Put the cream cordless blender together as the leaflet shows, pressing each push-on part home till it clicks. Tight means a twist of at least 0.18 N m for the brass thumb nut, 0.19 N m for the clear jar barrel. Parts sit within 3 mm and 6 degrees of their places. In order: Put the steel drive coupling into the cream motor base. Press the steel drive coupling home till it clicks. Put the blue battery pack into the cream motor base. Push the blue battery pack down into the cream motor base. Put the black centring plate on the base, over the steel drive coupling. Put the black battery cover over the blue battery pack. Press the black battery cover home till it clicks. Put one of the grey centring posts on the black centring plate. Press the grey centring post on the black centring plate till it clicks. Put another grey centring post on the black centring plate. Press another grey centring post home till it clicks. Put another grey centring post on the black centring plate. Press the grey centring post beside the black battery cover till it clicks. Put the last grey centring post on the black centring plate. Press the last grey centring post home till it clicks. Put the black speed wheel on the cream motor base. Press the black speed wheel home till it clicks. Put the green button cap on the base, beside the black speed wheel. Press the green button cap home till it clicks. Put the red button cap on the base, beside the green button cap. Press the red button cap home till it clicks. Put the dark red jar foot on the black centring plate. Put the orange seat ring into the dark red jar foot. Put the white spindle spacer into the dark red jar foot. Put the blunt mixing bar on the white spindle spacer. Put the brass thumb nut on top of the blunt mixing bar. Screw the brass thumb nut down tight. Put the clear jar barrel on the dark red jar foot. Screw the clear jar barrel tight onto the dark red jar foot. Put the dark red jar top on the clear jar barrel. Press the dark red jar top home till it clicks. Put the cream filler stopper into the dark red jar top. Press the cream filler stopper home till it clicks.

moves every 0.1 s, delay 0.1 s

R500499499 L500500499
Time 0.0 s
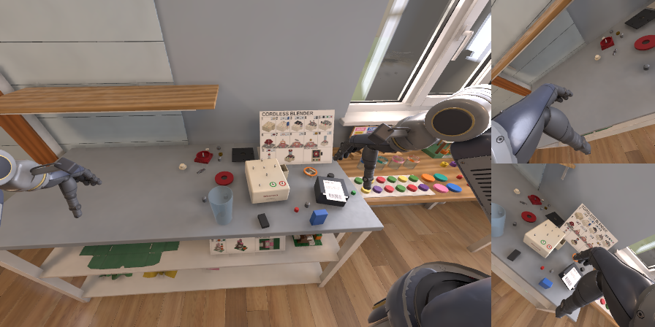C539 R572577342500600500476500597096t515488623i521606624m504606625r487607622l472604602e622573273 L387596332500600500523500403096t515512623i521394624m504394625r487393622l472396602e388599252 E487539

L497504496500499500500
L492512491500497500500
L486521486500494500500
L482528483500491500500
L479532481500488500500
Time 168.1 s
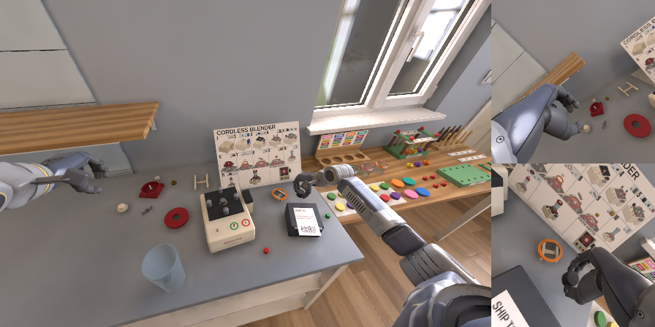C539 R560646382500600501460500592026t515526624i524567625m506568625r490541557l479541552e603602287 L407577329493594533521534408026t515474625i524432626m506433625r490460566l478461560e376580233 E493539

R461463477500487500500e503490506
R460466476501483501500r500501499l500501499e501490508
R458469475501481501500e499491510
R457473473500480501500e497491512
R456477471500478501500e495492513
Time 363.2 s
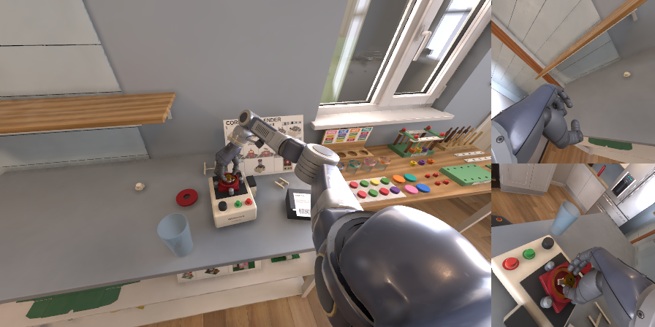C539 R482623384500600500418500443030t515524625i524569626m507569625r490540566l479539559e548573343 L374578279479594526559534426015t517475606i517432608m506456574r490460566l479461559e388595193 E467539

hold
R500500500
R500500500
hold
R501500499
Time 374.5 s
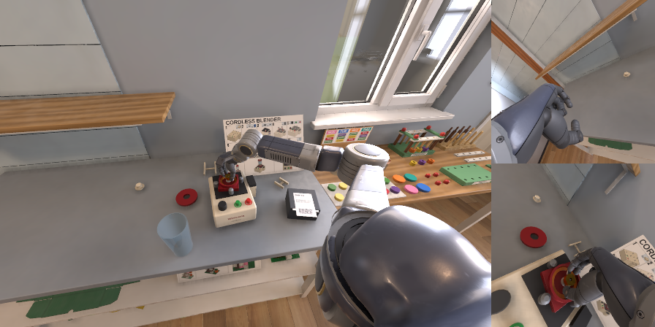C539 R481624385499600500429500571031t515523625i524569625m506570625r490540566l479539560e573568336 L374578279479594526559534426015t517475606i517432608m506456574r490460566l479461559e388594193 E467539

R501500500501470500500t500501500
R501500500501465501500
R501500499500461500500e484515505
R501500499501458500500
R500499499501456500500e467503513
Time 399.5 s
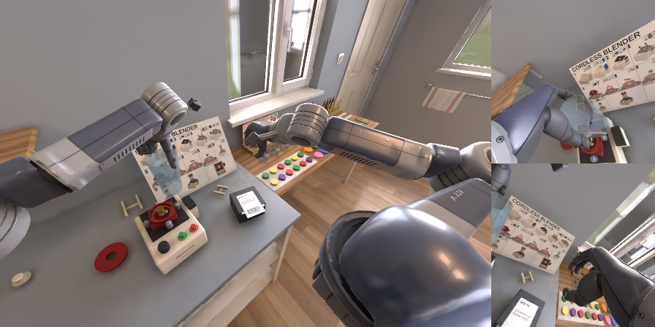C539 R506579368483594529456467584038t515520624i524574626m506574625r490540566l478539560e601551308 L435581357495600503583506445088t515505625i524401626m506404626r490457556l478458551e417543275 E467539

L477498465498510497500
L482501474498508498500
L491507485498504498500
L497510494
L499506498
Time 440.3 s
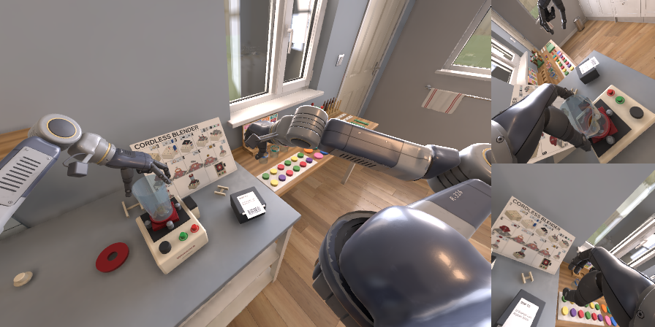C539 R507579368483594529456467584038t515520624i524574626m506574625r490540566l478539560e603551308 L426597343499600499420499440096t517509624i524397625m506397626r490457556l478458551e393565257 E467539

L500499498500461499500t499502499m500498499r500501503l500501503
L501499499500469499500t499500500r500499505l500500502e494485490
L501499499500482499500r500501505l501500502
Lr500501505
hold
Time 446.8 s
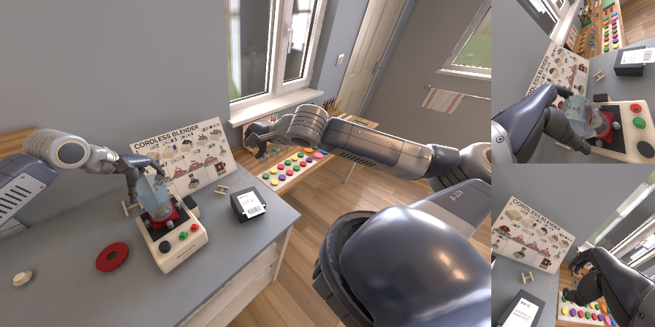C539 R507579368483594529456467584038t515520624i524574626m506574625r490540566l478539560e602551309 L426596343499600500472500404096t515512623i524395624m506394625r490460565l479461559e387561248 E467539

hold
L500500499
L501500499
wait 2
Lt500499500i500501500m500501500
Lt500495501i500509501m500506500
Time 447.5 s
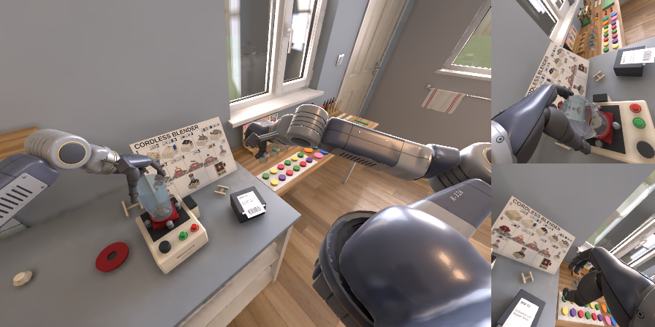C539 R507579368483594529456467584038t515520624i524574626m506574625r490540566l478539560e602551309 L426596343499600500472500404096t515512623i524395624m506394625r490460566l478461560e387561248 E467539

Lt500494501
L499499498500501500500t500493501i500508501m500506500
L499500498500502500500t500496501i500501500m500506500
L499500498500504500500t500500501
L500499499500507500500t500499501i500503500m500501500
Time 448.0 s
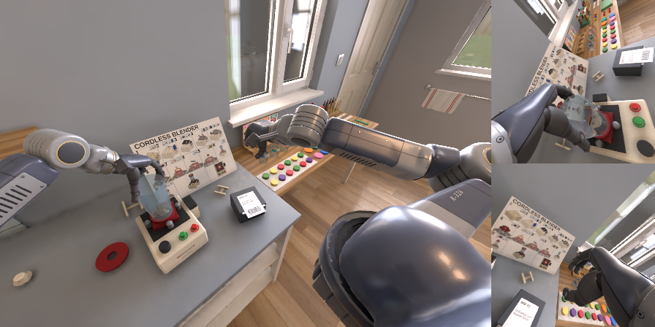C539 R507579368483594529456467584038t515520624i524574626m506574625r490540566l478539560e602551309 L426596343499600500470500405092t516508623i524401625m506401625r490460566l478461560e387561248 E467539

L500500499500512499500t499494502i500506501m500502501r500500499l501500499
L500500498500515499500t499490502i500507501m500504500r500500497l501500497
L500499498500510500500t499489502i500508501m500506500
Lr500500497l501500497
L500499498501501500500t497490501i500509501m501506500r500500497l501500497
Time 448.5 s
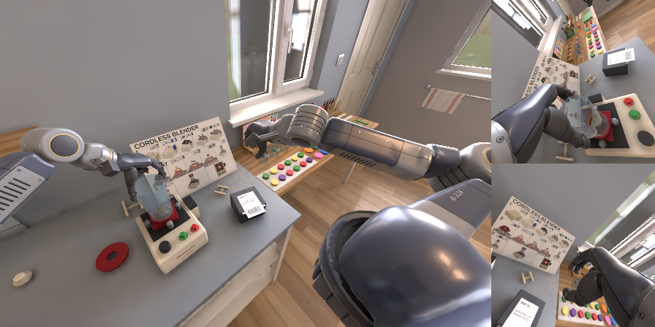C539 R507579368483594529456467584038t515520624i524574626m506574625r490540566l478539560e602551308 L426596343500600500453500412087t517505625i524403625m505403625r490460563l479461557e388564250 E467539

Lt496490501
L499499498500502500500r500500497l500500498
L499499498500507500500r500500497l500500498
L500499498500513500500
L500499498500516500500t493491501r499499498l500499498
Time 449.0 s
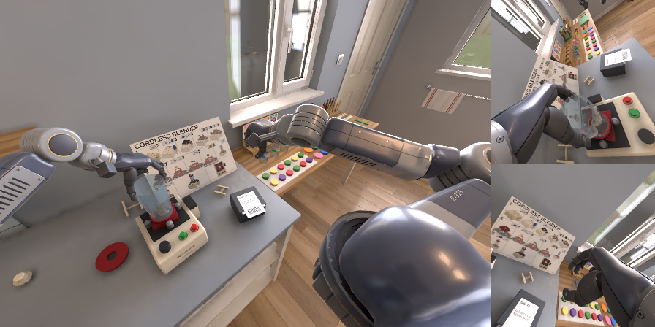C539 R507579368483594529456467584038t515520624i524574626m506574625r490540566l478539560e602551308 L426596343500600501447500415086t519504625i524404625m506404625r491460559l479461553e388564250 E467539

L499499498499516500500
L498499498499512500500t489491501
L500500498500499500500m502506500r500499499l500499499
hold
L500499497t498490501m501504500r500499499l500499499
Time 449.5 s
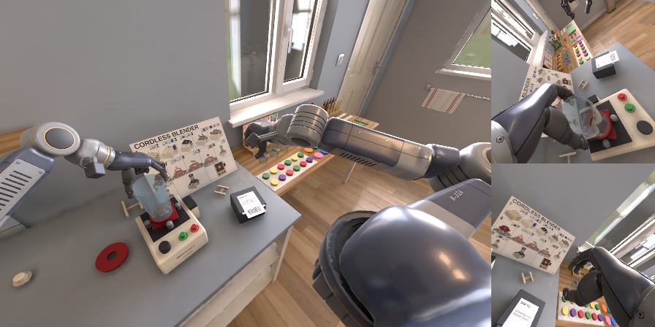C539 R507579368483594529456467584038t515520624i524574626m506574625r490540566l478539560e602551308 L426596343500600500437500422086t512505624i524404625m506404625r490459557l479459552e390566252 E467539

hold
Lt501491502m501505500r500498499
hold
L500499497500506500500
L500500497500512500500t501490502
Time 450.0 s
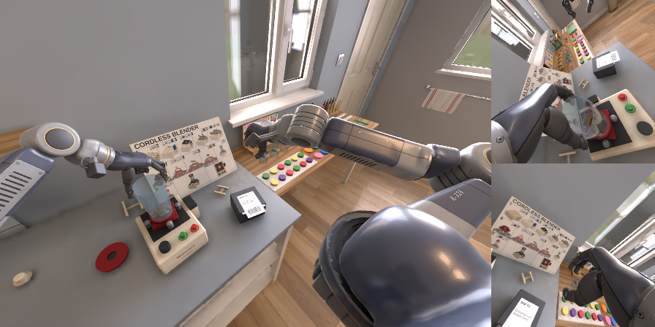C539 R507579368483594529456467584038t515520624i524574626m506574625r490540566l478539560e602551308 L426596343500600500436500423087t513505625i524404625m506404625r490457556l478459551e390566252 E467539

L500500497500515500500
L500500497500517500500
L500499498500500500500t495491501
hold
hold
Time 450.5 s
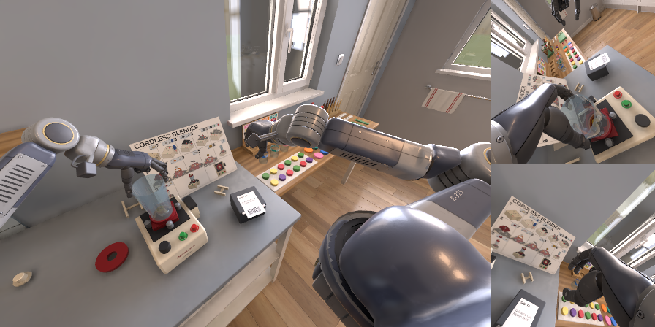C539 R507579368483594529456467584038t515520624i524574626m506574625r490540566l478539560e602551308 L426596343500600501428500431087t514506625i524404625m507404625r490457556l478459551e392567255 E467539

hold
hold
L499499498500502500500
L500499497500507500500t500491502m499506501
L500500497499513500500
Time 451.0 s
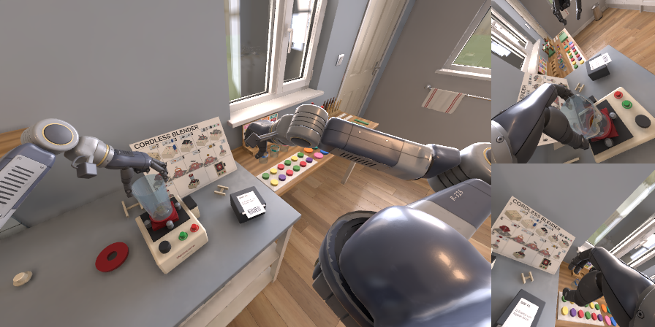C539 R507579368483594529456467584038t515520624i524574626m506574625r490540566l478539560e602551308 L426596343500600501426501432087t514505625i524403625m507403625r490457556l478459551e391567255 E467539

L500500497499516500500
L500500496500517500500t494490501m501504500
L499500497500517500500
L499500499500516501500
L499500499500515501500t491491501m502506500
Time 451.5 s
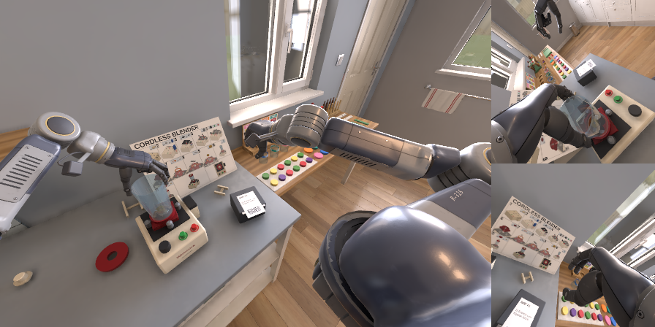C539 R507579368483594529456467584038t515520624i524574626m506574625r490540566l478539560e602551309 L426596343500600500411500455087t518505625i523404625m505403626r490457556l478459551e396566260 E467539

L500500497499513500500
L500500496
L500500495500503500500i502509501
Le500496501
hold
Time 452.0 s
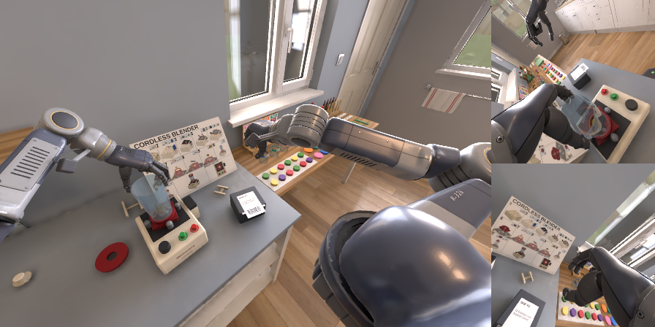C539 R507579368483594529456467584038t515520624i524574626m506574625r490540566l478539560e602551308 L426596343500600501406500467087t515505625i523403625m505404626r490457556l478459551e399565264 E467539

hold
L500499498500500500500
hold
hold
hold
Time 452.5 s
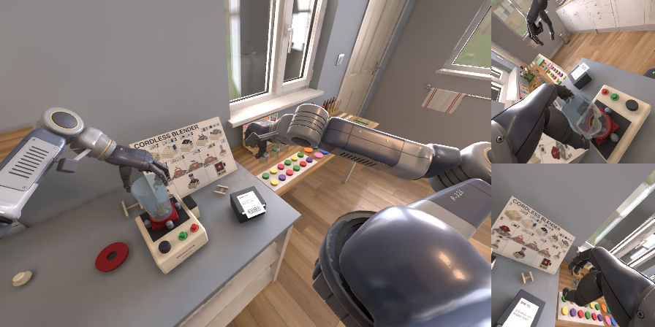C539 R507579368483594529456467584038t515520624i524574626m506574625r490540566l478539560e602551308 L426596344500600501406500466087t515506625i524404625m506404626r490457556l478459551e399564264 E467539

L500499498500500500500
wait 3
Lt496491501m501504500
L499500497500502500500t498496501i500504501m500502500
L499500496500501500500t500501500i500499500m500499500
L499500496499491500500t500502500i500498500m500498500
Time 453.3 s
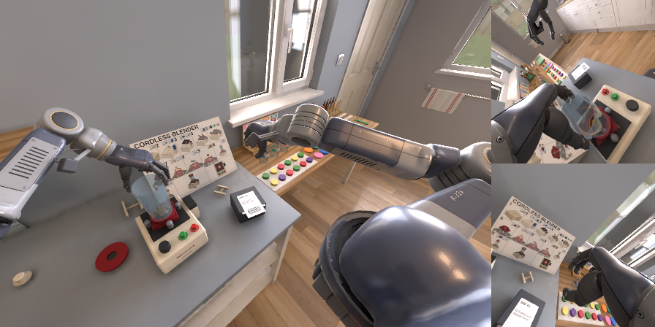C539 R507579368483594529456467584038t515520624i524574626m506574625r490540566l478539560e602551308 L426596344500600501406500465088t515506625i524403625m506404626r490457556l478459551e399564263 E467539

L499500496499478500500t500502500i500498500m501497500
L499500497500464500500t501503499i500496500m500497500
L499499498501455500500t500504499i500491499m500492500r500502502l500501501e477501471
L500498498501455500500i500494499m500492500r500501504l500501503
L501499498500459500500i500496499r500502507l501503504
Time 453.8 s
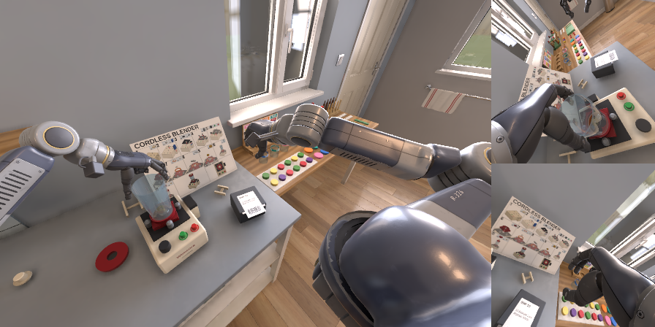C539 R507579368483594529456467584038t515520624i524574626m506574625r490540566l478539560e603551309 L426596343499600500442500418096t515511623i524394624m506396626r490458557l478459551e390566253 E467539

L501499499500473499500i500501501m500499500l501501506e495488493
L500499499501489499500r500500504l500500504
L500499499r500500502l500500502
Lr500500502l500500502
Lt501499501i500503501m500502500r500501503l501500502
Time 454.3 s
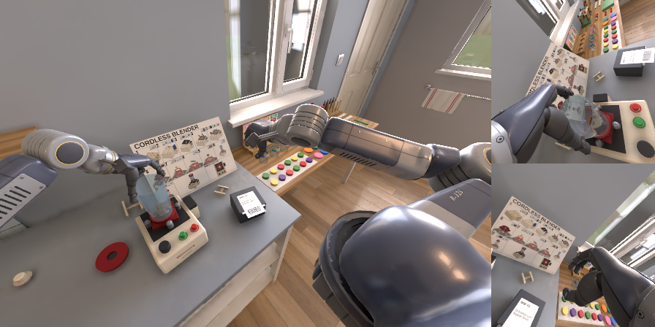C539 R507579368483594529456467584038t515520624i524574626m506574625r490540566l478539560e602551309 L426596343500600501472501404096t515512623i524394624m506393626r490459564l478461557e387562248 E467539

L500500498t500496501i499509501m500506499r500501502
L501501499t500496501m500505500
Lt500492501i500506500m500505500
L500500498499501500500i500499500m500505500
L500499498499504500500t500496500m500505500
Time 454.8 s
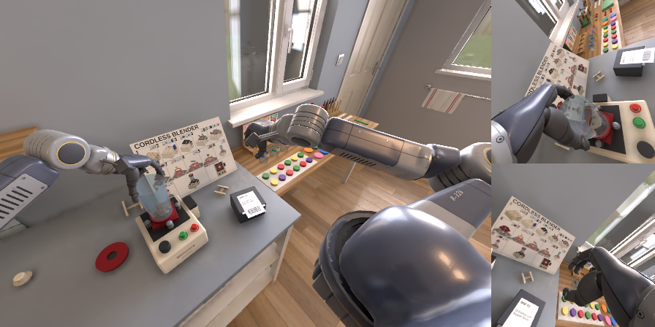C539 R507579368483594529456467584038t515520624i524574626m506574625r490540566l478539560e602551308 L426596343500600500471500404090t515506624i524402625m506400625r490460566l479461559e387562248 E467539

L500499498500506500500t500501500m500505500
L500499498501510500500t499496501i500505501m501502500
L500499498501515500500t499490501i500507501m501503500r500500498l500500499
L501499498500512500500t500486501i500509501m501505500r500500497l500500497
L500499498500505500500i500508501m500506500
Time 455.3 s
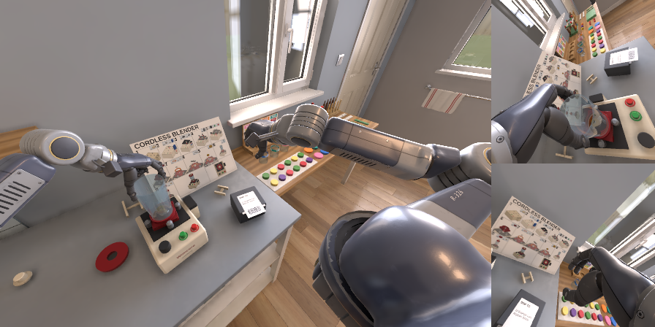C539 R507579368483594529456467584038t515520624i524574626m506574625r490540566l478539560e602551308 L426596343500600500454500411087t516504624i523402625m506402625r490460565l479461559e388564249 E467539

Lt498488501r500500497l501500497
L500499498500501500500r500500497l501499498
Ll501499498
Lt497489501r500500497l500500498
L500499498500505500500
L500499498500512500500t496489501r500500497l500500498
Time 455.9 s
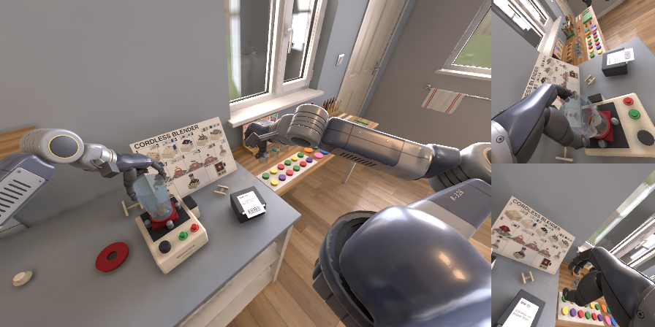C539 R507579368483594529456467584038t515520624i524574626m506574625r490540566l478539560e602551308 L426596343500600500452500412086t517503624i523402625m505402625r491460560l479460554e388565250 E467539

L500499499500515500500
L499499499500516500500t493489501i501507501r499499498l500499498
L498499499500516500500t491488501i501506501e506498509
L499500499500517500500t489488501m502506501l500499499
L499499498500514500500t488488501r500499499l500499499
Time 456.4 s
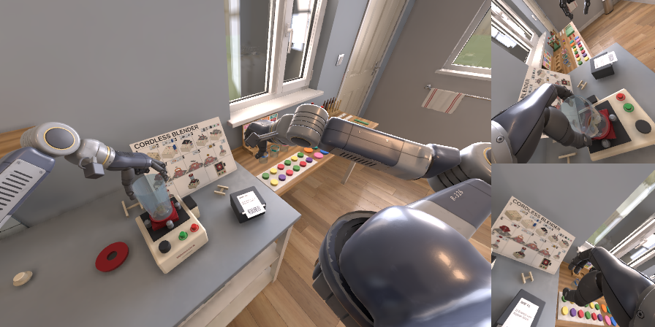C539 R507579368483594529456467584038t515520624i524574626m506574625r490540566l478539560e602551309 L426596343500600500433500426086t521504624i523403625m504403625r490459557l479459552e390566253 E467539

L501499497500509500500
L502500496500506500500
L500499497500499500500t494488501i502508501m503504500r500498499
hold
hold
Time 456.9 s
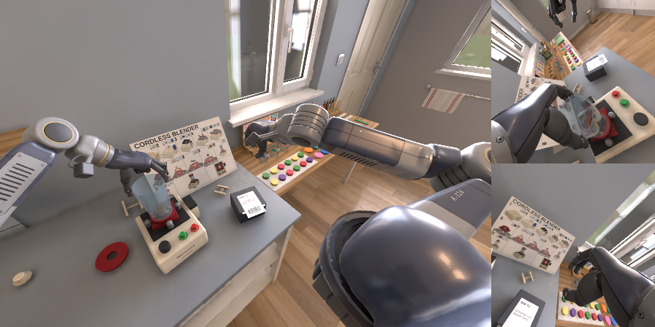C539 R507579368483594529456467584038t515520624i524574626m506574625r490540566l478539560e602551308 L426596343500600501425500434086t513504624i524402625m506403626r490458556l478458551e392566255 E467539

Lt499488501i499507501m500506500
hold
L499499499500502500500
L500498498500507500500
L500498498500512500500
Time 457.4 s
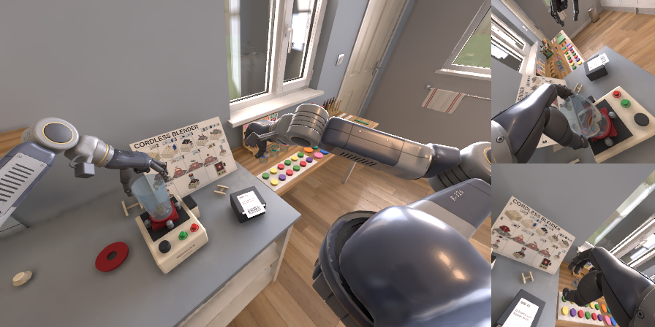C539 R507579368483594529456467584038t515520624i524574626m506574625r490540566l478539560e602551309 L426596344500600500425500434086t514503624i525402625m506402626r490457556l478458551e392566255 E467539

L500498498500515500500
L501498498500517500500
L500499498500517500500
L500499498500516500500t490489501
L500499498500512500500
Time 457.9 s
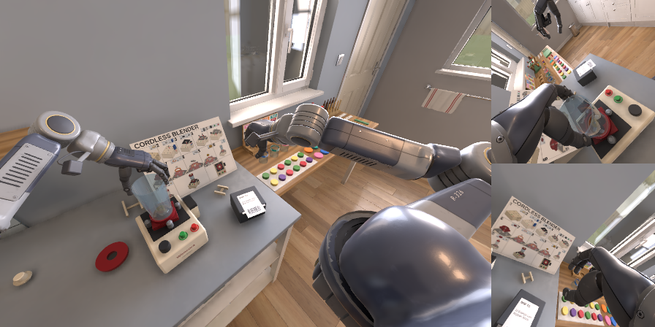C539 R507579368483594529456467584038t515520624i524574626m506574625r490540566l478539560e602551309 L426596343500600501410501455086t519503625i524402625m505402626r490457556l478458551e396565261 E467539

L501499497500508500500
L500499496500506501500
L500499496500505501500
L500499497500499500500
hold
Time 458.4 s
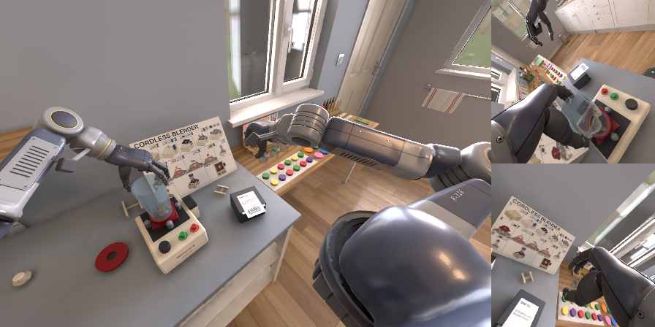C539 R507579368483594529456467584038t515520624i524574626m506574625r490540566l478539560e602551308 L426595343500600501406500467086t516503625i523402625m504403626r490457556l478458551e399564264 E467539

hold
hold
hold
L501499497500501500500t497492501i501506501m502503500
L501499496500499500500t499498500i500502500m501501500
L501499496499489500500t500501500i500499500m500499500
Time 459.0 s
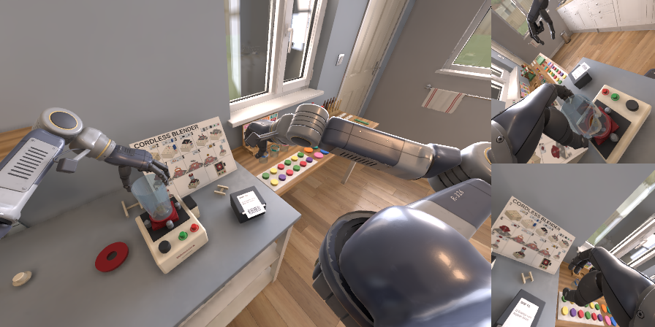C539 R507579368483594529456467584038t515520624i524574626m506574625r490540566l478539560e602551308 L426595343500600501407500464086t514503625i523402625m505403626r490457556l478458551e399564263 E467539

L500500496499477500500t500502500i500497500m500498500
L499500497500465500500t502503500i500496500m499497500e479507474
L500499498500456500500t501504500i500495500m500495500
L500499498500456500500t501506499i500494499m500493500r500501502l500501501e484495478
L500499499501461499500t501504499i500497499m501494500r500502506l500502505
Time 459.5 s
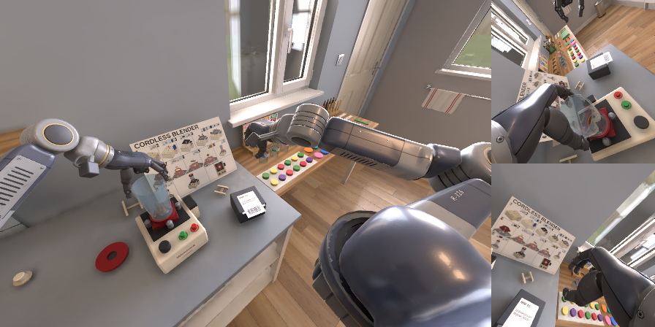C539 R507579368483594529456467584038t515520624i524574626m506574625r490540566l478539560e602551309 L426596343500600499437499423095t514508624i524397625m505399626r490457556l478458551e390567253 E467539

L501499499501475499500i500499500m501497500r500502505l500502504e494489492
L501500499500490500500r500502504l501501506
Lr500502503
Lr500501503l501500504
Lt500498501i500505502m500503500r500500504
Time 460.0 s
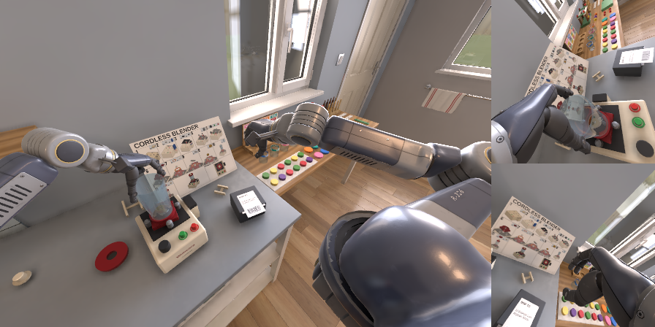C539 R507578368483594529456467584038t515520624i524574626m506574625r490540566l478539560e602551309 L426595343500600500471500404096t515512623i524394624m506393626r490460562l479461557e387562249 E467539

L499499498t500496501i500508501m500505499
Lm500505500
Lt500493501i500503500m500505500
L500499499500501500500t500494500i500498500m500506500
L500499498500504500500t500495500
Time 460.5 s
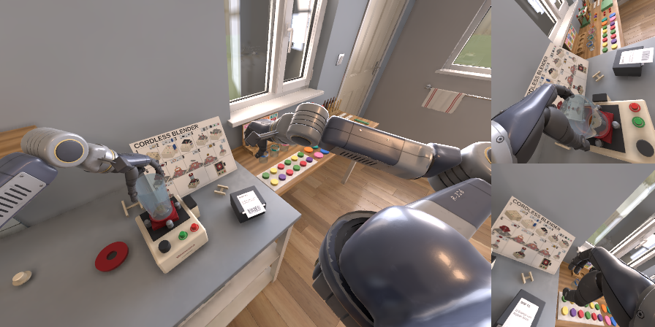C539 R507578368483594529456467584038t515520624i524574626m506574625r490540566l478539560e602551308 L426595343500600500471500404092t515507624i524401625m506399625r490460566l479461559e387562249 E467539

L500499498501507500500t500501500i500498500m500505500
L500499499501511500500t500496501i500504500m501502500
L500499498500515500500t499491501i500506501m501504500r500499498l500500498
L501500498500512499500t499486501i500508501m501505500r500500497
Li500506501l501500497
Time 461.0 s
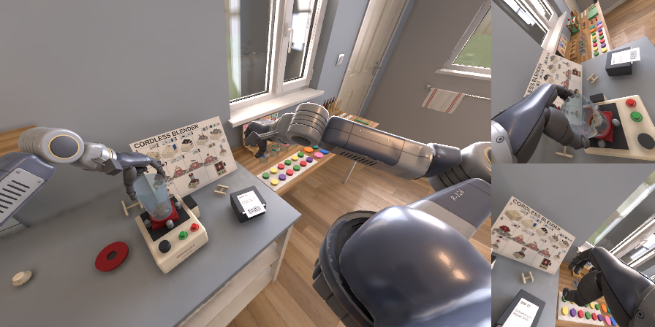C539 R507578368483594529456467584038t515520624i524574626m506574625r490540566l478539560e602551308 L426595343500600500455500411087t517504625i524401625m506402625r490460566l479460559e388565250 E467539

Lt497488501i500507501m501507500r500500497
Lr500500497l501500498
Lt496488501r500500497l500500498
L500499498500506501500
L499499498500512501500i500506501r500500497l500500498
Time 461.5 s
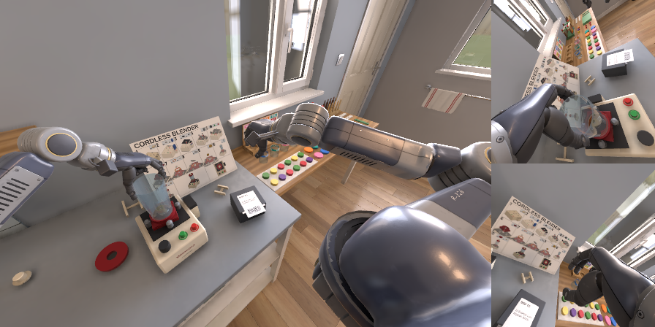C539 R507578368483594529456467584038t515520624i524574626m506574625r490540566l478539560e602551308 L426595343501600500452501412086t517503624i524402625m506402625r491460561l479460555e388565250 E467539

L500499498500515500500
L499499499500516500500t492488501l500499498
L499499499500517500500t489488501r499499498l500499498
L500500498500517500500e507498509
L501500497500513499500
